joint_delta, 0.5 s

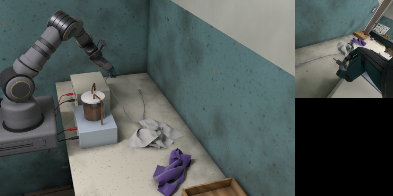R joints -16 42 43 96 107 -79 -15, 460 260 160, 37 14 -92, 34 -94 -1, 2, tips 17 28 90, 15 48 92, 5 37 53. Torso joints 582. Base. Camera 178 -1083 836, 28 82 -50, 95 -30 4

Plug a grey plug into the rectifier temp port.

R496440535608560480588498t500507497i501494497m500500500 B500500500
